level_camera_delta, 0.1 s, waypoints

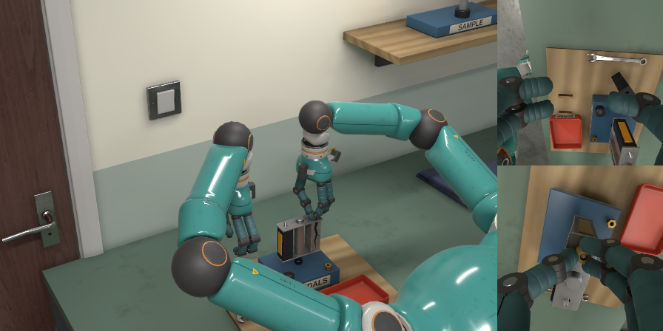R 133 905 1405, 0 100 -2, 72 -1 -70, 1, tips 0 -10 145, 12 8 146, -12 9 147. L -37 851 1198, 0 100 0, -44 0 90, 45, tips 0 32 129, 12 -30 131, -12 -30 131. Base. Camera 1962, -1 49 87, 100 1 0

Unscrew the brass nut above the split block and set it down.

R498499499500415500499t500512494i500489495m500489495 L500500500500501500501t500499500i500499500m500499500 B500500500
